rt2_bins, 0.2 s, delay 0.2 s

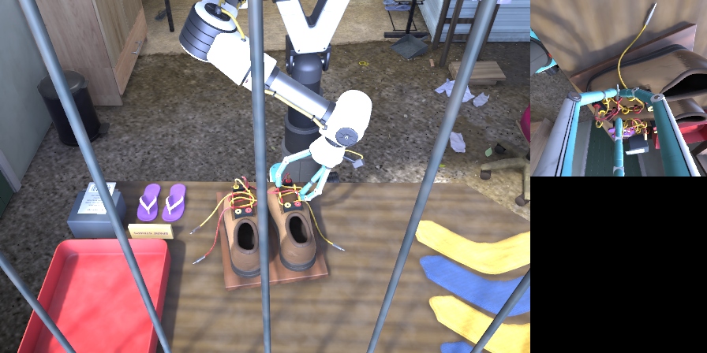R 491 -115 909, -5 -36 -93, 61 -75 26, 40, tips 0 -11 201, 7 4 201, -52 30 199. Base. Camera 1298 -304 1835, -69 8 -72, 14 99 -2

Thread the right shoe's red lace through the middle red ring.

0 128 130 129 134 126 141 204 128 133 126 131 132 126 128 128 128 128 128 128
